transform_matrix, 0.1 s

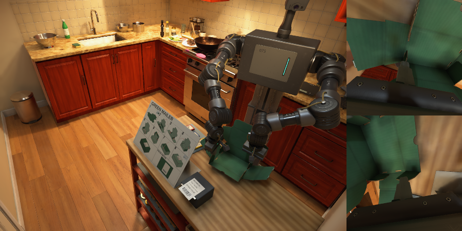R 548 -75 88, -26 2 -97, 96 -7 -26, 0. L 461 108 72, -20 1 -98, -10 -100 1, 0. Base. Camera 1358 215 924, -66 -47 -58, -59 81 3
right matrix: 0.071 0.964 -0.256 0.548 0.997 -0.067 0.023 -0.075 0.005 -0.257 -0.966 0.088; gripper: 0.000
left matrix: 0.975 -0.098 -0.200 0.461 -0.098 -0.995 0.009 0.108 -0.200 0.011 -0.980 0.072; gripper: 0.000
base: 0.000 0.000 0.000

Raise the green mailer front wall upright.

right matrix: 0.066 0.965 -0.252 0.547 0.998 -0.063 0.019 -0.075 0.003 -0.253 -0.968 0.082
left matrix: 0.975 -0.080 -0.208 0.457 -0.080 -0.997 0.010 0.112 -0.208 0.006 -0.978 0.061
